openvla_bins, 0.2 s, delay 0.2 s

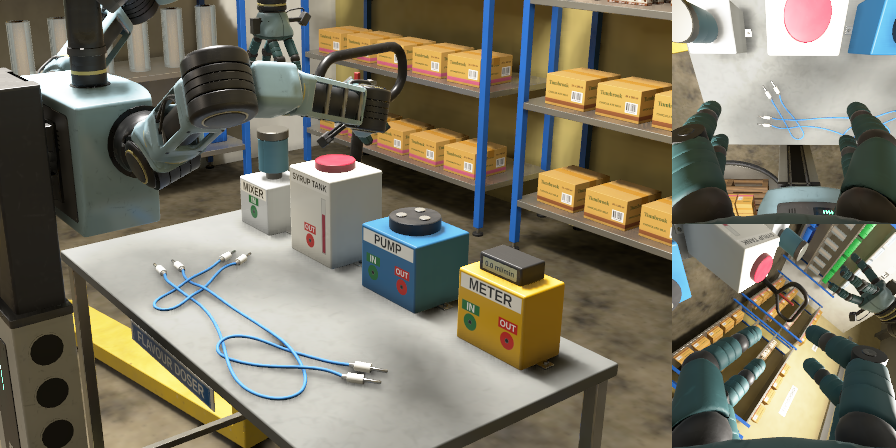R 38 -201 1632, -5 -10 99, -62 -77 -11, 39, tips 19 -28 131, 19 28 131, -19 28 131, -19 -28 131. L -129 -306 1878, 0 94 34, 58 28 -76, 112, tips 19 66 131, 19 -66 131, -19 -66 131, -19 66 131. Base. Camera 1568, -1 -94 -34

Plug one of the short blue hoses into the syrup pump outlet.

134 160 125 116 141 150 90 128 128 128 128 128 128 128 128 128 128 128 128 128 128 128 128 128 128 255 128 128 128 128 128 128 128 128 128 128 128 128 128 128 128
